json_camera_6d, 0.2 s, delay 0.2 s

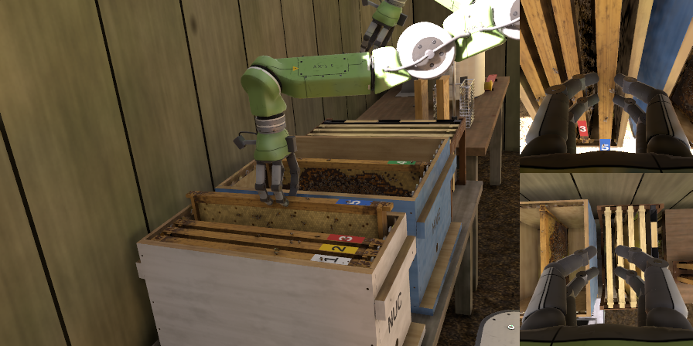R 331 -364 1584, -32 79 53, 46 -36 81, 25, tips 18 -21 147, 18 21 147, -18 21 147, -18 -21 147. L 44 51 1133, 14 93 33, 46 -36 81, 20, tips 18 18 146, 18 -18 145, -18 -18 146, -18 18 146. Base. Camera 1276, -13 -93 -33
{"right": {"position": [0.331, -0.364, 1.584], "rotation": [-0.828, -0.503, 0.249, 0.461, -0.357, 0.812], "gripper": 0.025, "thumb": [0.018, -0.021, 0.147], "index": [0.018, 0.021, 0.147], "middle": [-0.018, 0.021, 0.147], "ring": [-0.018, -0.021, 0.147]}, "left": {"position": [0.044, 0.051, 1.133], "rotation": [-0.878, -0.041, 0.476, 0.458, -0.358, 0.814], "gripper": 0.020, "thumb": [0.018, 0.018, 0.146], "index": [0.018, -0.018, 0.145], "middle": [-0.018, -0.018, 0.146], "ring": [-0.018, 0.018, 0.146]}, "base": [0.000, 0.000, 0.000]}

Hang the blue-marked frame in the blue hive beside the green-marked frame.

{"right": {"position": [0.331, -0.364, 1.584], "rotation": [-0.828, -0.502, 0.249, 0.461, -0.357, 0.812], "gripper": 0.025, "thumb": [0.018, -0.021, 0.147], "index": [0.018, 0.021, 0.147], "middle": [-0.018, 0.021, 0.147], "ring": [-0.018, -0.021, 0.147]}, "left": {"position": [0.042, 0.043, 1.131], "rotation": [-0.879, -0.045, 0.474, 0.458, -0.356, 0.815], "gripper": 0.005, "thumb": [0.018, -0.010, 0.132], "index": [0.018, 0.020, 0.123], "middle": [-0.018, 0.022, 0.121], "ring": [-0.018, -0.021, 0.123]}, "base": [0.000, 0.000, 0.000]}
